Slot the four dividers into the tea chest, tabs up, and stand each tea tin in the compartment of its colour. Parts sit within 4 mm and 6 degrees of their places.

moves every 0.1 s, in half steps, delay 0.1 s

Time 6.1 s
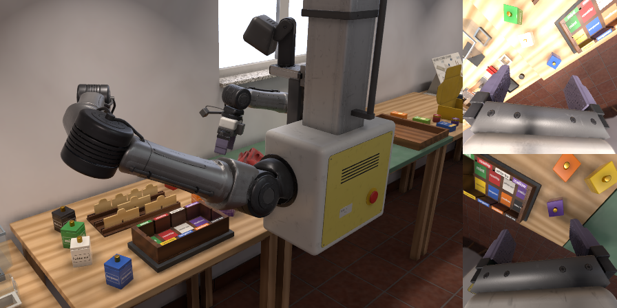C522 R493636590476596486522519596094e571613638 L412615514489598516598513483094e441569429

hold
R500498500 L500498500
R500492500e500492500 L500492500e500492500
R500484500e500484500 L500484500e500484500
R500476500e500476500 L500476500e500476500
R500470500e500470500 L500470500e500470500
R500462500e500462500 L500462500e500462500
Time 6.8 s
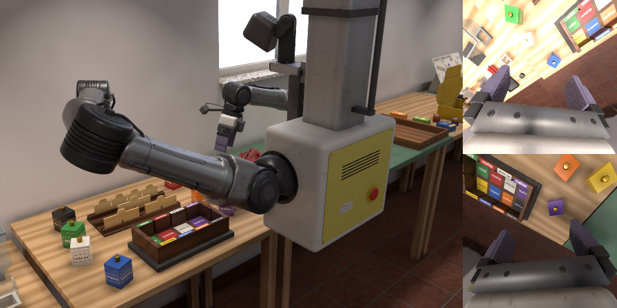C522 R494632590476596486522519596094e571608638 L412611514489598516598513483094e441564429

R500456500e500456500 L500456500e500458500
R498450501e499454498 L500450500e501454502
R500448500e497454499 L500450500e503454501
R500454500e500458500 L500456500e501458502
R500460500e500460500 L500460500e500460500
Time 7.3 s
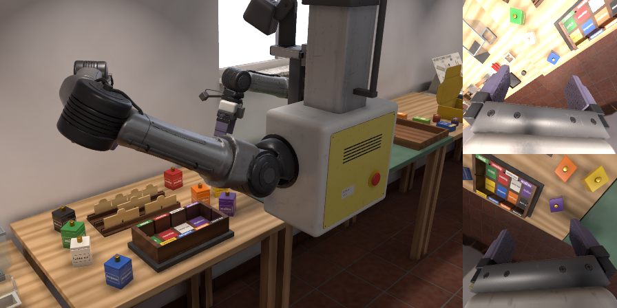C522 R493621590476596486522519596094e571599638 L412600514489598516598513483094e441555429

R500462500e500460500 L500460500e500460500
R500462500e500460500 L500462500e500460500
R500460500e500460500 L500460500e500460500
R500460500e500460500 L500460500e500460500
R500462500e500462500 L500462500e500462500
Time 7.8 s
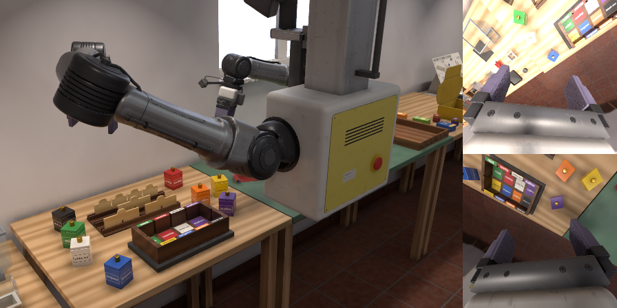C522 R493609590476596486522519596094e571586638 L412588514489598516598513483094e441542429

R500464500e500462500 L500464500e500462500
R500462500e500462500 L500462500e500462500
R500460500e500462500 L500460500e500462500
R500464500e500464500 L500464500e499464498
R500462500e500460500 L500462500e500460500
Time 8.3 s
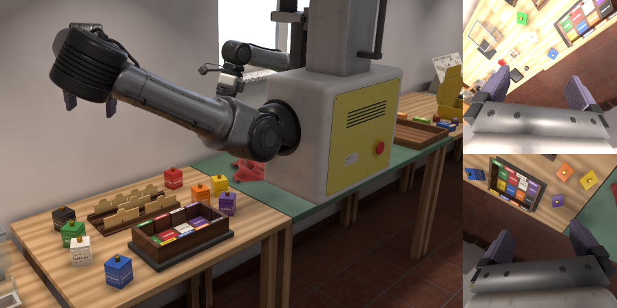C522 R493599590476596486522519596094e571576638 L412577514489598516598513483094e441532429

R500460500e500460500 L500460500e500460500
R500462500e500462500 L500462500e500460500
R500460500e500460500 L500460500e500460500
R500460500e500458500 L500460500e500460500
R500460500e500460500 L500460500e500460500
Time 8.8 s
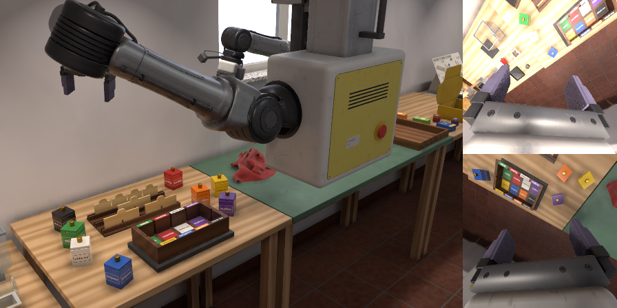C522 R493589590476596486522519596094e571567638 L412568514489598516598513483094e441523429

R500462500e500462500 L500462500e500460500
R500462500e500462500 L500462500e500460500
R500460500e500460500 L500460500e500460500
R500458500e500458500 L500458500e500460500
R500460500e500460500 L500460500e500460500
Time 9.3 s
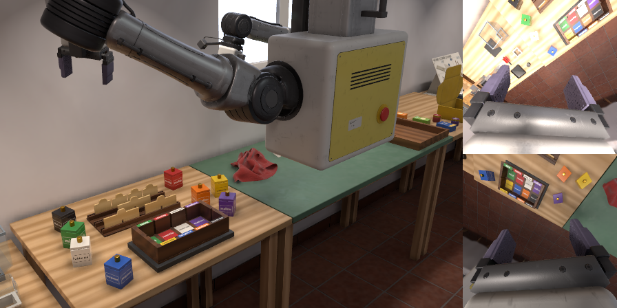C522 R493578590476596486522519596094e571554638 L412556514489598516598513483094e441510429

R500462500e500462500 L500462500e500462500
R500462500e500462500 L500462500e500462500
R500462500e500462500 L500462500e500462500
R500462500e500462500 L500462500e500462500
R500462500e500462500 L500462500e500462500
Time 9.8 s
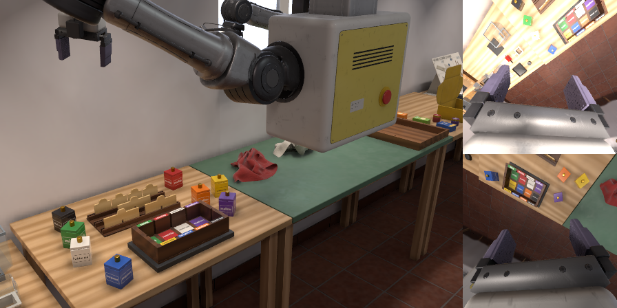C522 R493568590476596486522519596094e571546638 L412547514489598516598513483094e441502429

R500462500e500462500 L500462500e500462500
R500462500e500462500 L500462500e500462500
R500464500e500464500 L500464500e500462500
R500468500e500464500 L500468500e497464499
R500474500e503468501 L500474500e497466499
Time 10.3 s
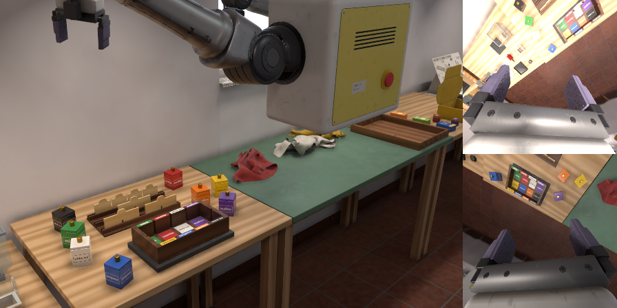C522 R493557590476596486522519596094e571534638 L412536514489598516598513483094e441490429

R500480500e503476501 L500480500e497476499
R500488500 L500488500e499488498
hold
hold
hold
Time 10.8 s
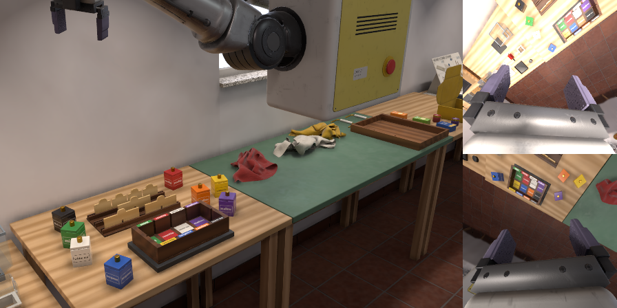C522 R493554590476596486522519596094e571531638 L412533514489598516598513483094e440487429

B500500503
B500500508
B500500516
B500500524
B500500531
B500500537
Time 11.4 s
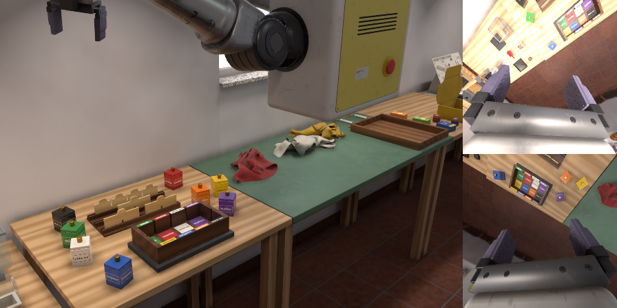C522 R490554587477596485518519597094e565531639 L412533508489598515598513487094e444487424

B500500544
B500500550
B500500556
L500500500 B500500562
B500500567
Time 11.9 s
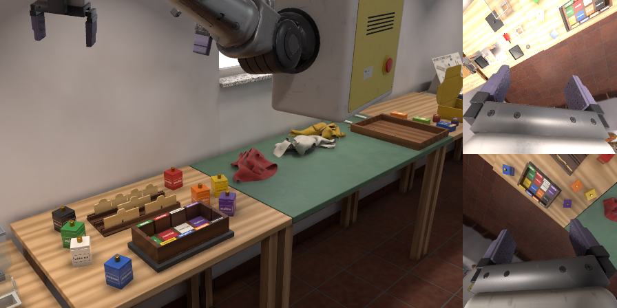C522 R476554574480596481501519598094e542531637 L413532483486598513599513504094e459487405

B500500571
B500500574
B500500578
B500500581
B500500584
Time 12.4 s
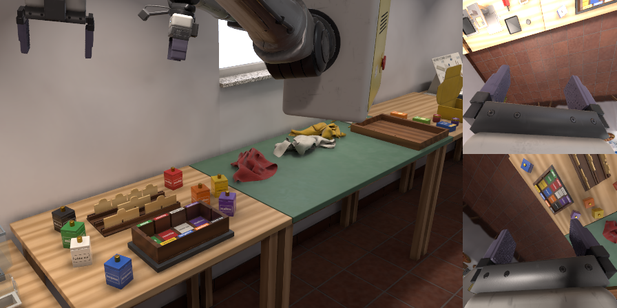C522 R459554545486596476472519594094e500531624 L425533440483598509593513533094e496487377

B500500585
B500500586
B500500586
B500500585
B500500584
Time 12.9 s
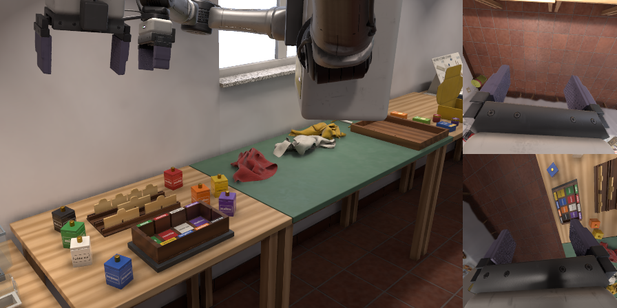C522 R451554511494596473444519581094e465531598 L452533400481598503578513561094e539487363

B500500582
B500500580
B500500577
B500500574
B500500570
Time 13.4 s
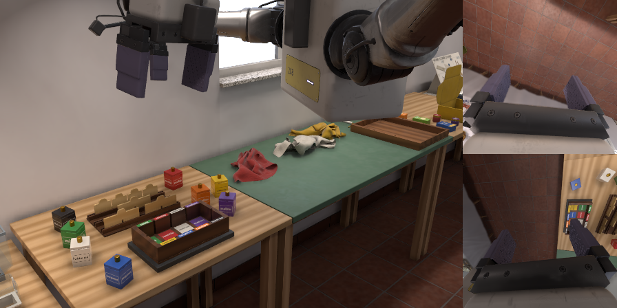C522 R453554478503596473423519561094e441531566 L487533372481598497557513581094e580487362

B500500565
B500500559
B500500554
B500500548
B500500542
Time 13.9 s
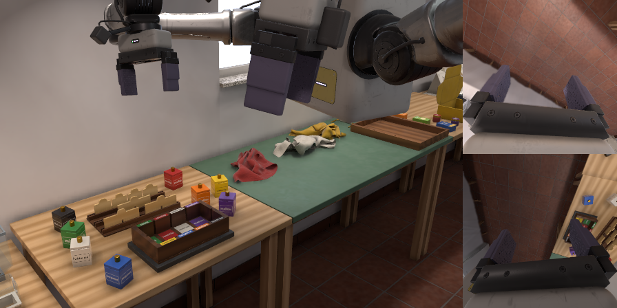C522 R462554455509596474411519542094e431531539 L518532359482598493538513592094e610487369

B500500535
B500500528
B500500521
B500500514
hold
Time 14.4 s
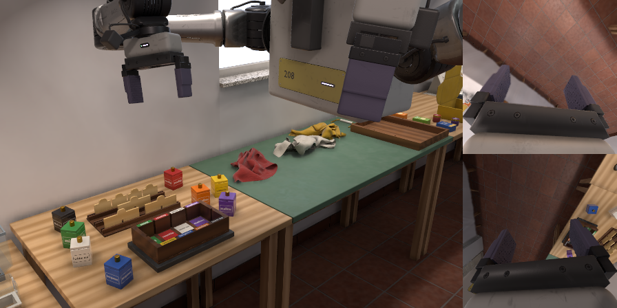C522 R467554444511596475407519532094e428531527 L533532355483598491528513595094e621487374

hold
hold
hold
hold
R493510516498502501460
R488522535498504501460
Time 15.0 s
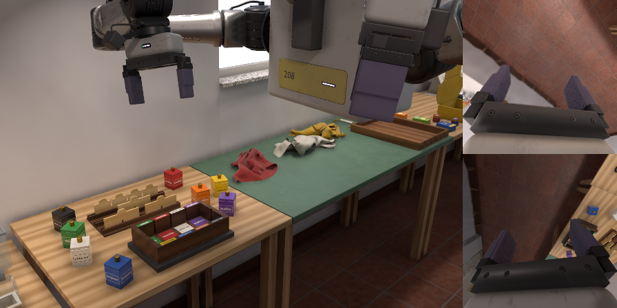C522 R468554444511596475407519532094e427531527 L534532355483598491527513595094e622487374

R479540556497504502460
R473552569496506505500
R467560579496508505460
R468562584496508505460
R468564584496508505460
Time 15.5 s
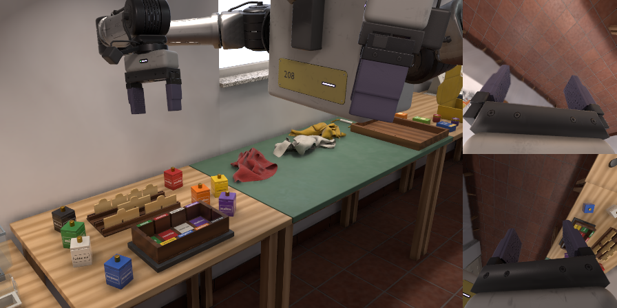C522 R461566461507595471408517536064e426540551 L534532355483598491527513595094e622487374

R468564584494508506467
R467562582494508506500
R468562584494510506500
R468564584494510506500
R468564584494510506500
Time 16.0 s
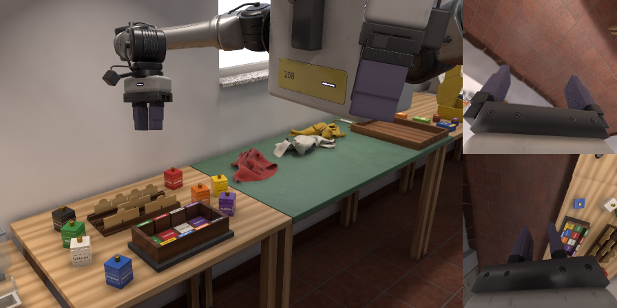C522 R453582481500594466410515542026e432545575 L534532355483598491527513595094e622487374

R467562582495510507500
R467562582495510507500
R467562582494510506500
R466562585492510507500
R468562584493510508500
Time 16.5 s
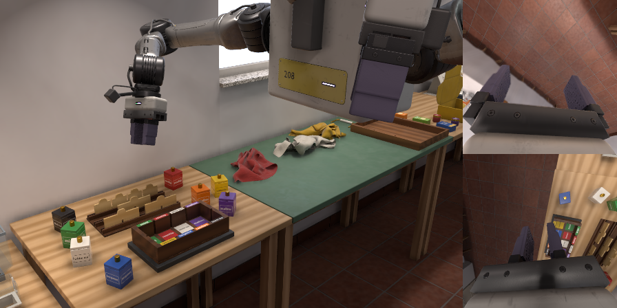C522 R443600505490591460414513550026e449543606 L534532355483598491527513595094e622487374

R467562582495512507500
R467562582495512507500
R466562585495510507500
R466562585495510507500
R466562585496512509500
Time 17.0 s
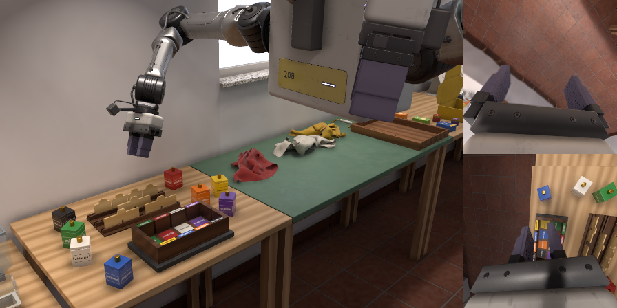C522 R436615525481588457418510557026e459538616 L534532355483598491527513595094e622487374

R467562582496510509500
R467562582495510507500
R465562583495510507500
R468558581496510509500
R475546565497508506500
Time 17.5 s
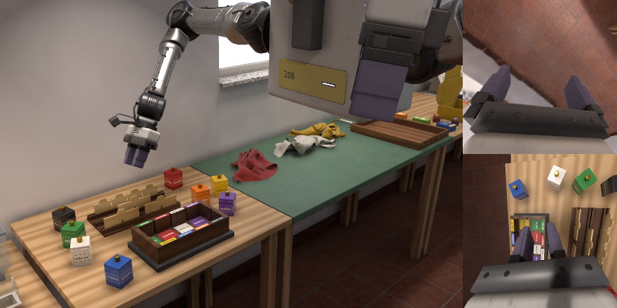C522 R426634550469584456424506565026e464535620 L534532355483598491527513595094e622487374

R482534548498506504500
R483528538499506505500
R484528537499506505500
R486528536498504504500
R485526534499504503500
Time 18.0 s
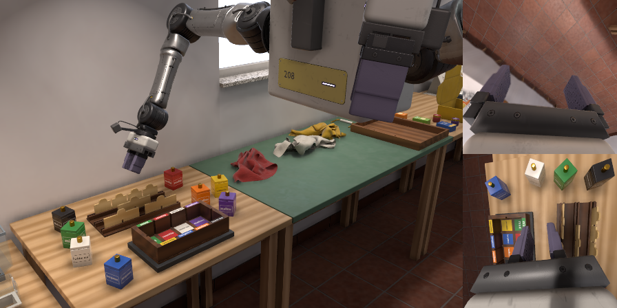C522 R421642561463582456427504568026e464537620 L534532355483598491527513595094e622487374

R487524533499504503500
R489524532499504503500
R489524532498504504500
R484528540498506504500
R478540554499506505500
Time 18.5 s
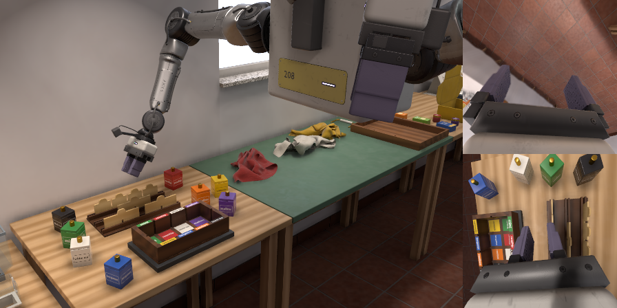C522 R418648570460580456429503571026e462539619 L534533355483598491527513595094e622487374

R475548565499506505500
R472554572497508506500e475536473
R467558579497508506500
R467556579497508506500
R473556576499508505500
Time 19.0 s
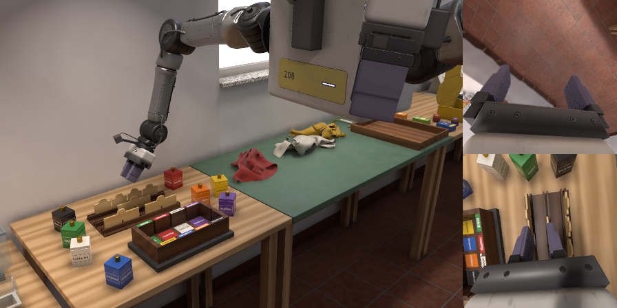C522 R411661587453577457434501575026e457548613 L534533355483598491527513595094e622487374

R478546561499506505500
R483532542
R491518524501504502500
R496506509
hold
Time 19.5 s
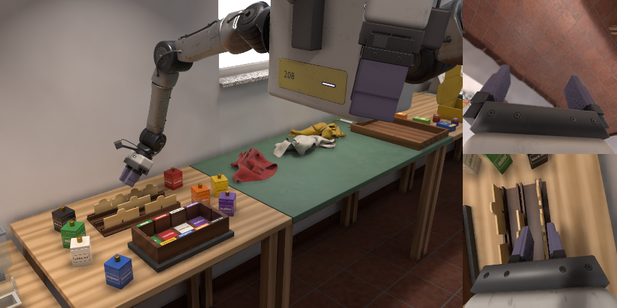C522 R406672601449575457437500577026e454561605 L534532355483598491527513595094e622487374

hold
R496514498
R493530495
R492540491
R491538492
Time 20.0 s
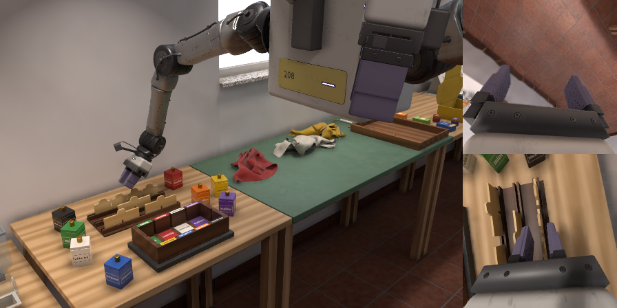C522 R404676601448575458437500578026e454567602 L534533355483598491527513595094e622487374

R491534496
R495528499
R499524498
R500520500
R499512498
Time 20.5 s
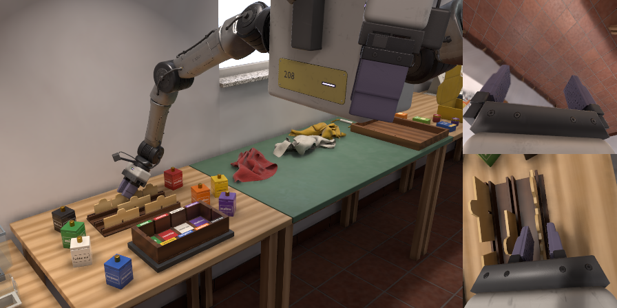C522 R403683600448575458437500578026e455575597 L534532355483598491527513595094e622487374

hold
hold
hold
R500500500498500501474
hold
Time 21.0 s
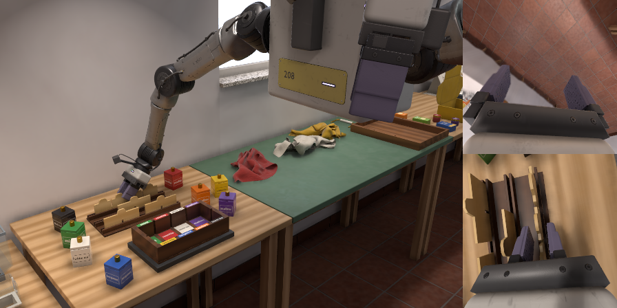C522 R403685599448574458437500578026e455577596 L534532355483598491527513595094e622487374

R502500499500500500500
R500500500
hold
hold
hold
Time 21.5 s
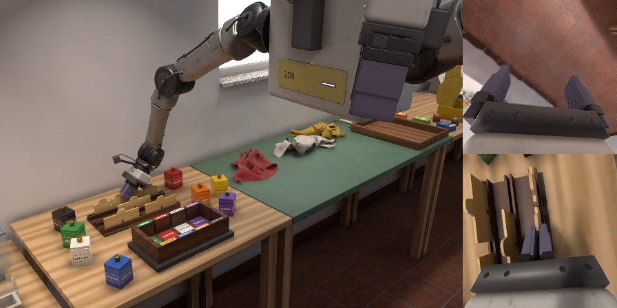C522 R403685600448574458437500578005e455577596 L534532355483598491527513595094e622487374

hold
R500496500
R501480502e499472522
R500458500e497446539
R503434498
R510422489
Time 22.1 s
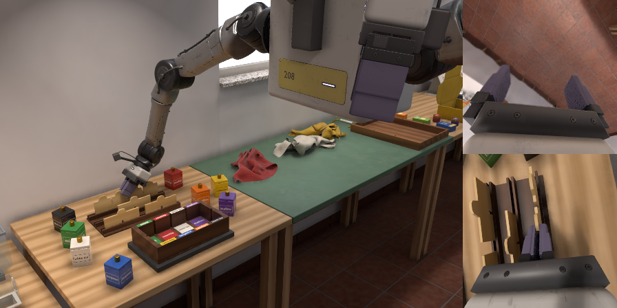C522 R403679600448574458437500578005e455567603 L534533355483598491527513595094e622487375

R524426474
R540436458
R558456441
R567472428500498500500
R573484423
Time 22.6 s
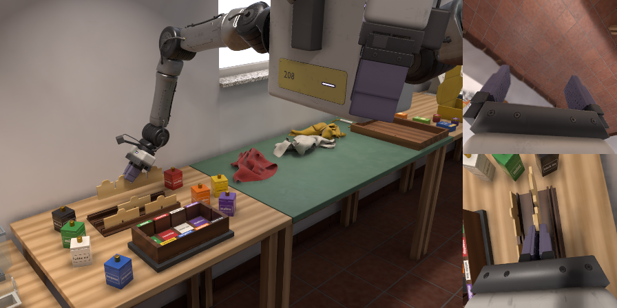C522 R411663591448574458437500578005e458550613 L534533355483598491527513595094e622487375

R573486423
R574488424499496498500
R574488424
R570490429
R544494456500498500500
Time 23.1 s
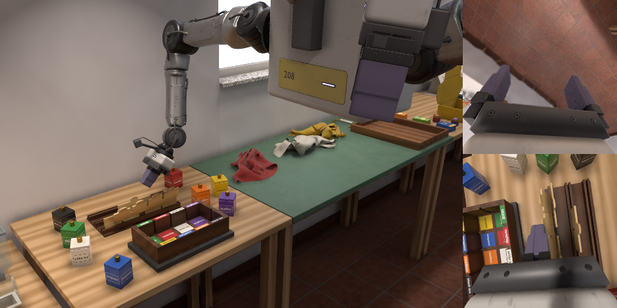C522 R433659569449575457436500577000e460548615 L534533355483598491527513595094e622487375

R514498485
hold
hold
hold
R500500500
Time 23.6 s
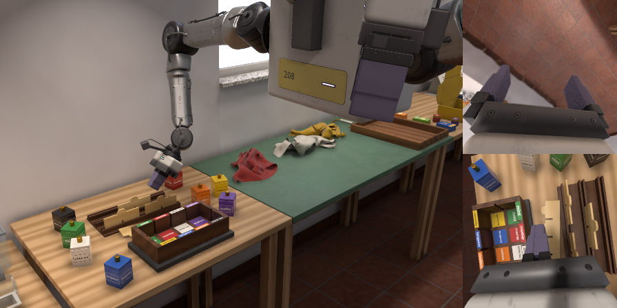C522 R436659565449575457435500576000e460548615 L534532355483598491527513595094e622487375

hold
R500504500502500499540
R497510502506502494540
R494520501512504488540
R491530501516506484540
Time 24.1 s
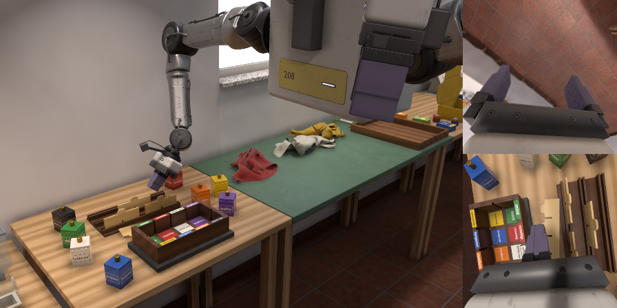C522 R436660566451577460436500577000e460548615 L534533355483598491527513595094e622487375

R489538502520508479540
R489540502523508475540
R489540502523508475540
R492540502523508475540
R495538503523508473535
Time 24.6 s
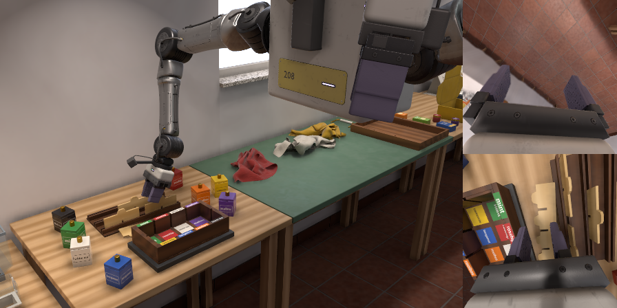C522 R433671566468593481442497581044e453554607 L534533355483598491527513595094e622487375

R493538504523508473500
R490538503522508474500e459516441
R492538502520508475500e462518439
R495534503519506477500e465516440
R494526501513504483500e475516452
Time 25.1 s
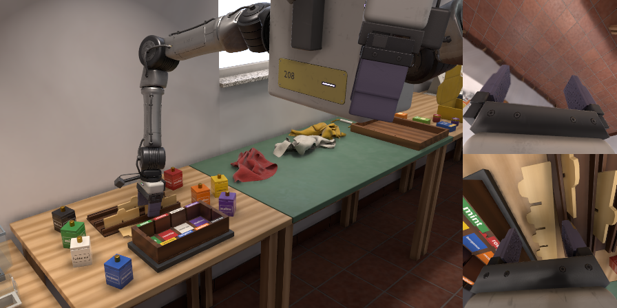C522 R431681567490599500446494584070e443558592 L534533355483598491527513595094e622487375

R496516500507504489500e486514469
R501508502
hold
R500500500502500499500
R500500500
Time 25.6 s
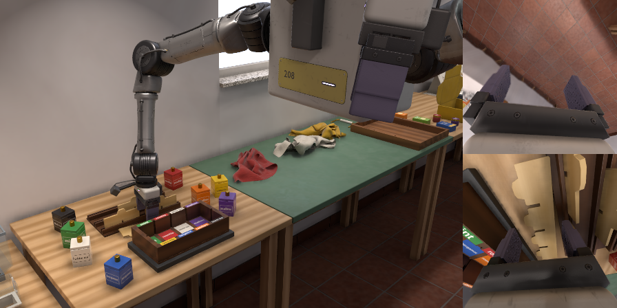C522 R430684567495600504447494585070e441559588 L534533355483598491527513595094e622486374

hold
hold
R500518500
R500536500e508534493
R502544499e514544496
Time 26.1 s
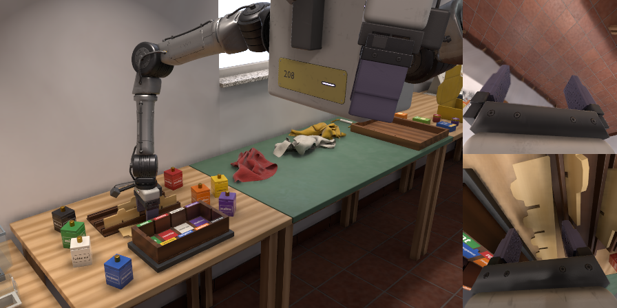C522 R430686567495600504447494584070e441560587 L534533355483598491527513595094e622487374

R501538502e514538496
R498528501e510528494
R499522498e509522495
R500518500e508518498
R500516500
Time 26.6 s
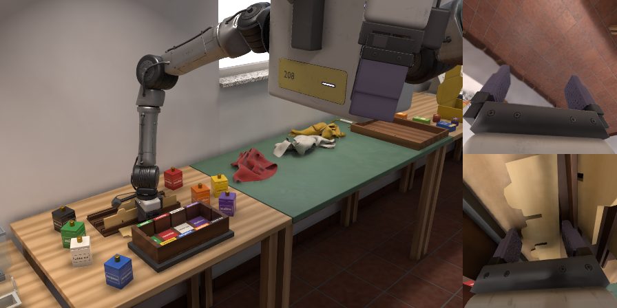C522 R430694567495600504447494584070e444569585 L534532355483598491527513595094e622487375

hold
hold
hold
hold
R500500500501500502460
R500500500501500502460
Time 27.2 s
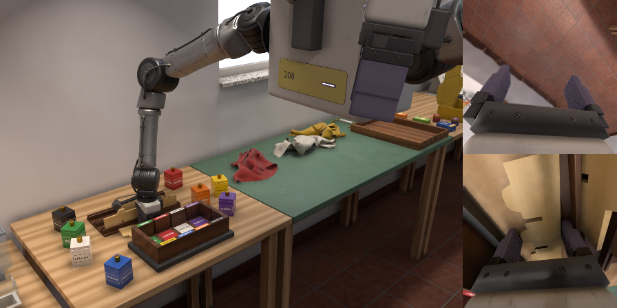C522 R430696567495600504447494585070e444571584 L534532355483598491527513595094e622487375

R501502502500500500460
R500500500
R502500499500500500460
R502500499500500500490
R500490500500500500490
